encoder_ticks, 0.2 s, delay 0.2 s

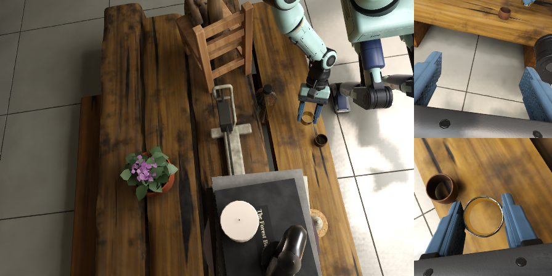R joints 78 49 36 140 -6 -54 132, 225 -369 69, 58 -20 -79, -33 -95 0, 45. L joints 28 47 17 101 49 49 29, 356 70 162, 5 -91 -42, -100 -5 0, 94. Torso joints 6. Camera 651 -656 1100, -36 -8 -93, 10 99 -12
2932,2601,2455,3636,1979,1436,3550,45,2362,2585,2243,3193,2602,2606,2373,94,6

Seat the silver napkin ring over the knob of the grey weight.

2725,2561,2506,3485,2287,1489,3506,35,2362,2586,2243,3192,2602,2606,2373,94,7
